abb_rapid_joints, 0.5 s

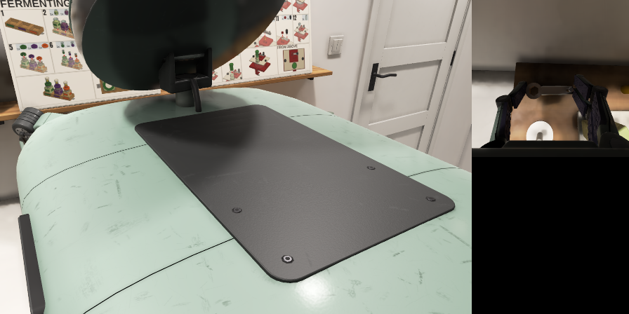R joints 18 98 -92 65 -109 72 49, 979 149 40, 54 -5 -84, 1 -100 7, 82. Torso joints 616. Base. Camera -259 182 632, 76 -47 -44, -51 -86 3
MoveAbsJ [18.1,97.9,-91.9,64.9,-108.7,72.3,49.0], vmax, fine, tool0;
g_MoveTo 81.7;
Set_torso [616.2];
Set_base [0.0,0.0,0.0];

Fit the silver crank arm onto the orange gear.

MoveAbsJ [28.4,104.6,-89.6,91.3,-109.6,83.3,73.6], vmax, fine, tool0;
g_MoveTo 72.7;
Set_base [0.0,-0.2,0.0];
